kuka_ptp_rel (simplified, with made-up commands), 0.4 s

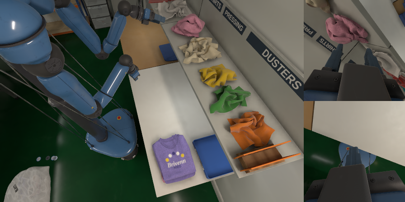R joints -43 -3 115 2 -97 13, 355 51 201, 16 20 -97, 52 -85 -9, 0. L joints 0 9 139 0 -84 -144, 575 215 491, 90 0 -44, -26 81 -53, 55. Torso joints 831. Base. Camera 334 -628 1002, 9 50 -86, 97 -23 -3

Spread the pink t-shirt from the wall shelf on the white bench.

R: GRIP(0.1)
L: PTP_REL {A1 -1.09, A2 2.55, A3 0.63, A4 -0.40, A5 3.28, A6 -13.33}
L: GRIP(59.3)
